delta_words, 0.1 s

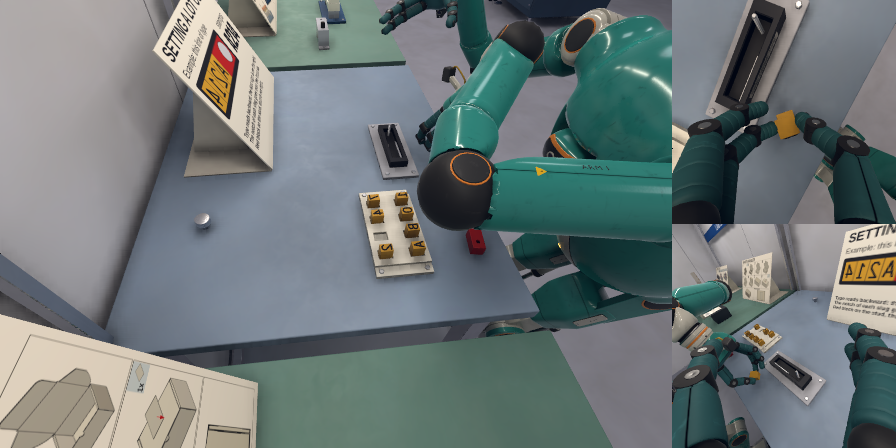R 170 264 766, -53 23 -81, -78 23 58, 126, tips 0 -75 146, 12 74 147, -12 74 147. L 215 438 597, -28 93 25, 87 14 47, 21, tips 0 20 147, 12 -24 147, -12 -13 146. Base. Camera 495, 0 77 64, 100 0 0

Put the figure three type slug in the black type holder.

R right 0 L left 1 down 6 away 1 cw 1 close 15t500493498i500499500m500512495 B500500500
